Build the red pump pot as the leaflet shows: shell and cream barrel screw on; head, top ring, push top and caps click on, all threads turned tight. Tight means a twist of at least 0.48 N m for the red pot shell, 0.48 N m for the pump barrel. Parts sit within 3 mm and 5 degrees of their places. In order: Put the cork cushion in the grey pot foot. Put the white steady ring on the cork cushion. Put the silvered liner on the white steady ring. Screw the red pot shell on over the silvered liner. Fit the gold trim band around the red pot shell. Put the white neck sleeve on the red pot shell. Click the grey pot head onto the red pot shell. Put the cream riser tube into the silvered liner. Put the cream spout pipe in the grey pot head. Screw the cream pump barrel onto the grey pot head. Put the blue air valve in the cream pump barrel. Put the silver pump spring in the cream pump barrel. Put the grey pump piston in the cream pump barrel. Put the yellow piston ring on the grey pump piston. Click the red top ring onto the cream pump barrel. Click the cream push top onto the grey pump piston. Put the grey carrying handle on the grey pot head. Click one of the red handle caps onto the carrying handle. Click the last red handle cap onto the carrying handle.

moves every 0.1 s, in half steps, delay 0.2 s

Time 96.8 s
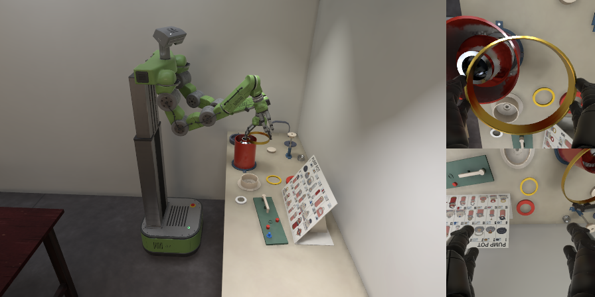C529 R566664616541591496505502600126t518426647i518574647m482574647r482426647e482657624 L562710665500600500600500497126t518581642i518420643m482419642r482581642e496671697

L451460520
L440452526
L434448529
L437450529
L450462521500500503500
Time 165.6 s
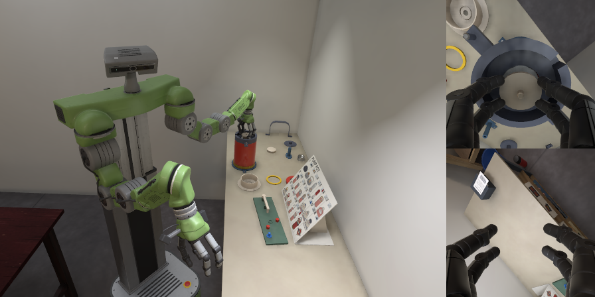C529 R486661380529591472437541566064t519460646i518540646m482540646r482460646e424651441 L543711673501600500431500573045t518530647i518470646m482470646r482530646e497663612

L497504500i503525492m503525492r503476493
Li503525492m503525492r503476493
Li503525492m503525492r503476493
Li503525492m503525492r503476493
Lt500491498i501513497m501513497r501488497
Lt500500501i500501500m500501500r500499500
Lt500501500i500499500m500499500r500501500
Lt500501500i500498500m500498500r500501500
Lt500502500i500499500m500499500r500502500
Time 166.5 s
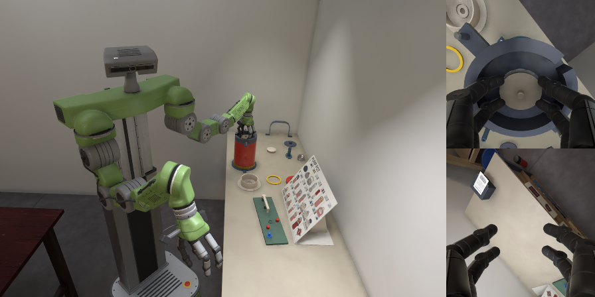C529 R486662380529591472437541566064t519460646i518540646m482540646r482460646e424651441 L543713673501600500431500573047t519531647i518468646m482469646r482532647e497664612

Lt500503500i500498500m500498500r500502500
Lt500505500i500496500m500497500r500504500
Lm500497500
Lt499504500i500495500m500498500r500504500
Lm500499500
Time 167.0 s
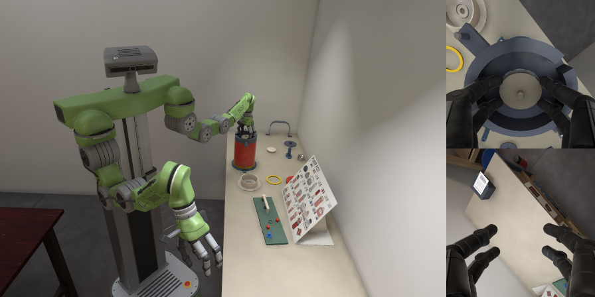C529 R486662380529591472437541566064t519460646i518540646m482540646r482460646e424651441 L543713673501600501431500573052t519535647i518466646m482465646r482534646e497664612

Lt499500500
Lt500499500
Li500496501
Lm500499500r500504500
hold
L497488500i500495501
L497468500t500499500r500504500
L499448499t501494500i500504500m500505500r500496500
L498434496t501490499i500512499m500505500r500489500
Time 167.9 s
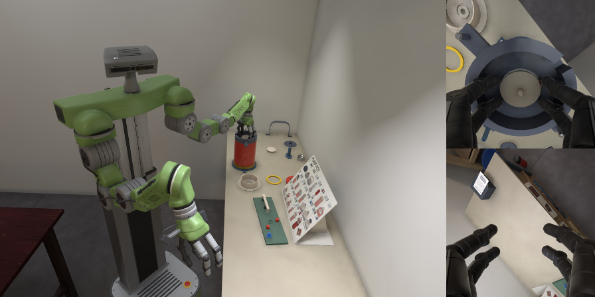C529 R486662380529591472437541566064t519460646i518540646m482540646r482460646e424651441 L543711673501600500432500573059t518536647i518462647m482464646r482537646e497663612

L507436481500496500500t500495499
L520448458500490500500t500495500i500505500m500505500r500495500
L535466434499484501500i500503500m500505500r500496500
L546480414499478501500t500500501i500501500m500501500r500499500
L548488403499476501500t500494499i500512498m500510498r500488498
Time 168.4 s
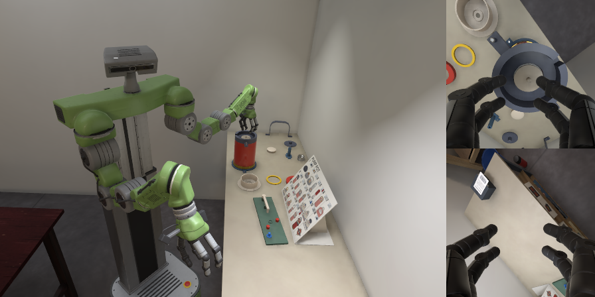C529 R486661380529591472437541566064t519460646i518540646m482540646r482460646e424651441 L548697665501600501427500568040t518528646i518472647m482471646r482528646e500658609

L545494397499476501500t500499500i500501500m500502500r500499500
L540496397499474499500t500494498i500507498m500508498r500493498
L535502396499474499500t500502500i500496501m500498501r500504501
L531510395497474500500
L526522395499474501500t500503501
